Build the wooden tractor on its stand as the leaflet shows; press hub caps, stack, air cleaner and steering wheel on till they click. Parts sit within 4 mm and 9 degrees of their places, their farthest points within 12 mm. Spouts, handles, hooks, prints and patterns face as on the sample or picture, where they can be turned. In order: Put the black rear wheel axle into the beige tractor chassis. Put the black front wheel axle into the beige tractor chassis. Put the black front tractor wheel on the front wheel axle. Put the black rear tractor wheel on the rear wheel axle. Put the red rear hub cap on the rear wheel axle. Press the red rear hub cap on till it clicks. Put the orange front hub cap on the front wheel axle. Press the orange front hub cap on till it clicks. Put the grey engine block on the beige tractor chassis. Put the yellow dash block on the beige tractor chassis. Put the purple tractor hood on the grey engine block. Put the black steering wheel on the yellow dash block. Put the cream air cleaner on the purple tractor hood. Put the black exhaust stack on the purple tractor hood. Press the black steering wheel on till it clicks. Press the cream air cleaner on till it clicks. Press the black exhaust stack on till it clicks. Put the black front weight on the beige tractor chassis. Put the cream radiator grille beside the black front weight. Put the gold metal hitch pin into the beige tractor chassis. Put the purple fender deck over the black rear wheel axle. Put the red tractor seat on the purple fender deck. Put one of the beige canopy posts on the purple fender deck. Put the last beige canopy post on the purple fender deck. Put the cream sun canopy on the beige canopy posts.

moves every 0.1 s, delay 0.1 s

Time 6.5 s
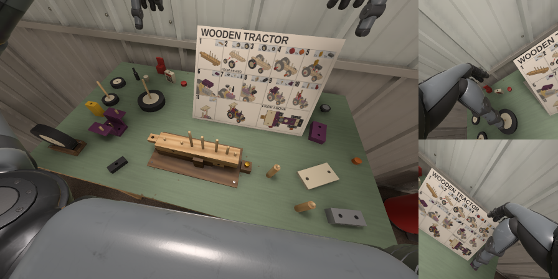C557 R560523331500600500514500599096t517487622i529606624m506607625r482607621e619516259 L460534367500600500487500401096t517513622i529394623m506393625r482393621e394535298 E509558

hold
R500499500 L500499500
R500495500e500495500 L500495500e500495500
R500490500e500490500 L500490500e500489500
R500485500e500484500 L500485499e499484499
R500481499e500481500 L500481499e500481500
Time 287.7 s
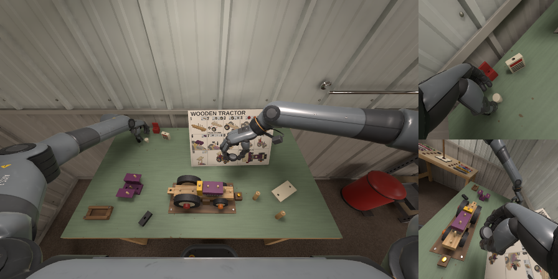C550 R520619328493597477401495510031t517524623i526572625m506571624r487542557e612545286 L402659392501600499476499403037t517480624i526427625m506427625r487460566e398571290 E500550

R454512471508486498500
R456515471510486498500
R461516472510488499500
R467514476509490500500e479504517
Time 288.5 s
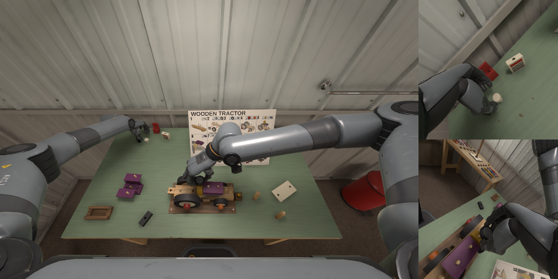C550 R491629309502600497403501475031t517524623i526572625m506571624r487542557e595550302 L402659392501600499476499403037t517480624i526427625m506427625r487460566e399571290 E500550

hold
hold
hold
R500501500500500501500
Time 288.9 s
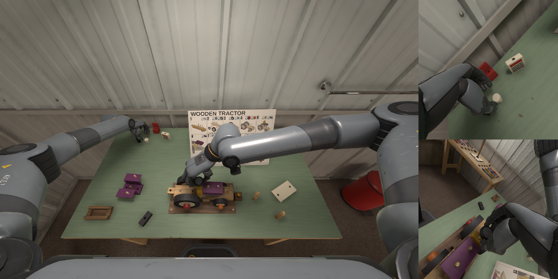C550 R490629308502600498403501475031t517524623i526572625m506571624r487542557e595551302 L402659392501600499476499403037t517480624i526427625m506427625r487460566e398571290 E500550

R500503500
R501506500501501502500t502510498r500501499
R502507500
R501508499501500501500
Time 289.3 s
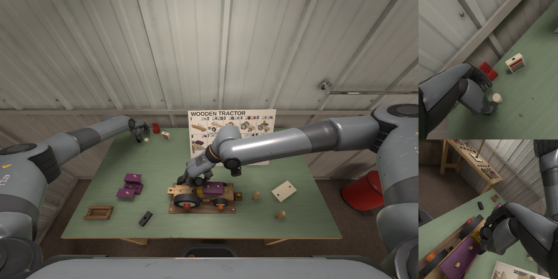C550 R490632308499600498403499476031t517524623i526572625m506571624r486543556e596552301 L402659392501600499476499403037t517480624i526427625m506427625r487460566e398571290 E500550

R500508500
R500507500500500501500
R500506500
R500505500
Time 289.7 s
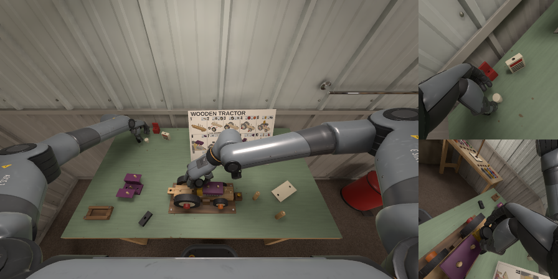C550 R490635309498600499403498476031t517524623i526572625m506570624r486543556e596554301 L402659392501600499476499403037t517480624i526427625m506427625r487460566e398571290 E500550

R500504500
hold
hold
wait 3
Rt500505499i500497499m500498499 L500502500
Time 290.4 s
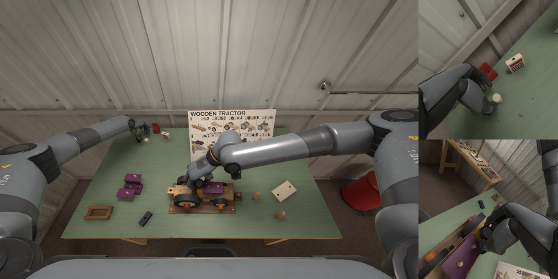C550 R490635309498600499403498475031t517524623i526572625m506570624r486543556e595555301 L402659392501600499476499403037t517480624i526427625m506427625r487460566e398571290 E500550

R500500500t500499500i500499500m500499500 L500504500
Ri500501500m500501500 L500508499
Rt500499500i500502500m500502500 L500512499t500497500i500503500m500503500
Rt500499500i500503500m500503500 L500515499t500495499m500502499
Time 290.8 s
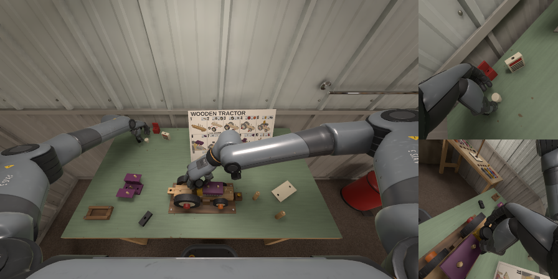C550 R490635309498600499403498476033t517522623i526573625m506571624r486543556e595555301 L402662391501600499475499403037t517480624i526427625m506427625r487460566e400573290 E500550

Rt500498500i500503500m500503500 L501516499t500497500m500502500
Rt500496500m500503500 L500513500t500499500
Rm500503500r500499503 L500508500
R500499499t500497500i500501500r500498506 L500504500
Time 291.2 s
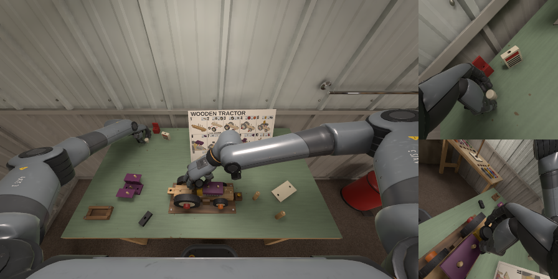C550 R490635309498600499403498476040t517519623i526576625m506575624r486543556e595555301 L402668391501600499476499403031t517477624i526430625m506429625r487460566e404577291 E500550

R500496499r500498507
R500490500r500499506
R500484500r500499504
R500484500r500500503
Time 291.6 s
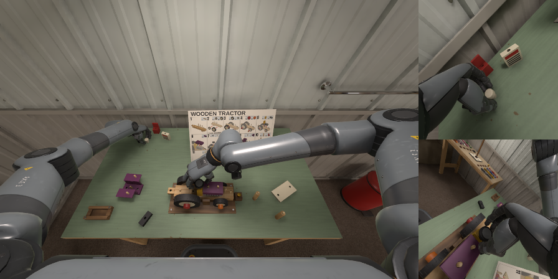C550 R490633309498600499403498476043t517517623i526577625m506576624r487541564e596554301 L402668391501600499476499403031t517477624i526430625m506429625r487460566e404577292 E500550

R500487500
R501493500r500500501
hold
hold
